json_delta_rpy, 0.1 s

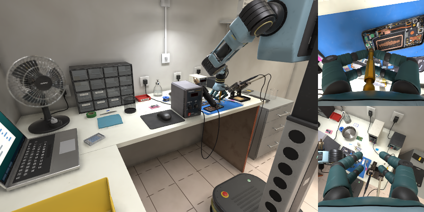R 470 -222 1169, 58 27 -77, 42 -91 0, 35, tips 19 -26 131, 19 26 131, -19 26 131, -19 -26 131. L 436 -29 789, -1 0 -100, 14 99 0, 8, tips 19 12 109, 19 -12 109, -19 -7 108, -19 7 108. Base. Camera -353 844 1214, 82 -41 -39, -46 -89 -2

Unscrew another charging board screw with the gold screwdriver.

{"left": {"position": {"x": -0.9, "y": -3.2, "z": -0.2}, "rotation": {"roll": 0.1, "pitch": 0.1, "yaw": -8.9}, "grip": 0.14}}
